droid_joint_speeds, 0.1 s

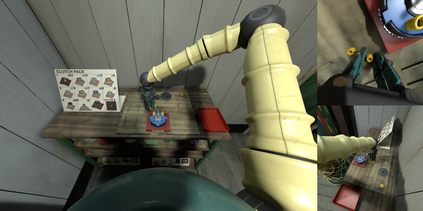R joints 121 19 49 108 -67 -56 32, 676 7 840, 0 0 -100, -63 78 0, 28. Torso joints 544. Base. Head -5 45. Camera 131 -8 1395, 71 -7 -71, -9 -100 0

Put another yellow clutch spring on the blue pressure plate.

[0.00, 0.00, 0.00, 0.00, 0.00, 0.00, 0.00, 0.92, 0.000, 0.000, 0.000, 0.00, 0.00, 0.00]
